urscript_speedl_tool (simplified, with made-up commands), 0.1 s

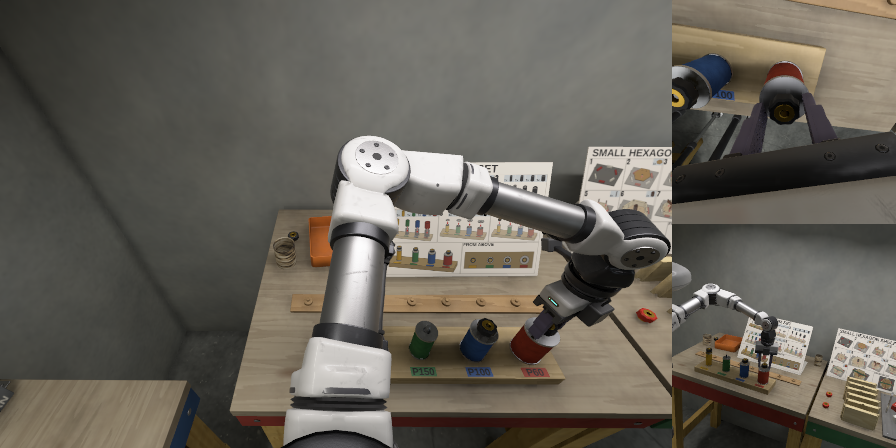R 393 502 285, -1 100 -1, 94 1 35, 42. Base. Head 0 41. Camera 632, 0 66 75, 100 0 0

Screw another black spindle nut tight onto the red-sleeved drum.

speedl(in_tool([-0.001, -0.002, 0.009, 0.01, 0.07, -1.99]), a=5)
rq_move(158)
set_base([0.000, 0.000, 0.00])
set_head([0.00, 0.00])
